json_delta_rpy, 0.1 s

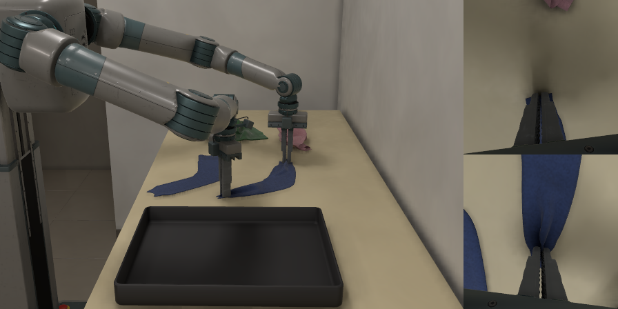R 525 -4 14, 0 0 -100, 46 -89 0, 4. L 726 283 15, 0 0 -100, 99 -13 0, 4. Base. Camera 587 -1516 653, -3 94 -33, 100 3 -1

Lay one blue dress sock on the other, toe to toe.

{"right": {"position": {"x": -0.7, "y": 0.3, "z": 4.8}, "grip": 0.05}, "left": {"position": {"x": -1.7, "y": 0.6, "z": 4.8}, "grip": 0.05}}
